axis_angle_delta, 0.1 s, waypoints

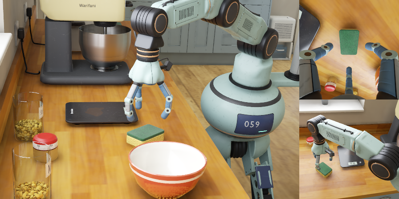R 450 -494 94, 0 0 -100, 98 18 0, 91, tips 0 -53 147, 46 27 147, -46 26 147. Camera 1709 -706 590, -93 16 -34, 16 99 5

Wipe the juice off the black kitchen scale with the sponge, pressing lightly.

position: -0.1 0.0 2.0; rotation: -0.24 0.87 0.44 0.6; gripper: 9.1; thumb: 0.0 0.0 0.0; index: 0.0 0.0 0.0; middle: -0.1 0.1 0.0
